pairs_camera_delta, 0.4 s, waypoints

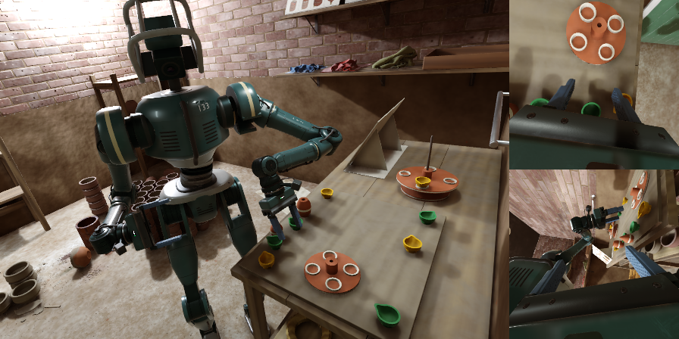R -255 155 856, 95 -29 7, 28 95 11, 110. L 108 184 858, 38 92 11, -74 37 -57, 68. Base. Camera 655, -13 -89 -43

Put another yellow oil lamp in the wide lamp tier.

R: position x=+0 y=+0 z=+0 | L: position x=-70 y=+59 z=-20 rotation rx=+0.7 ry=+0.6 rz=+1.2
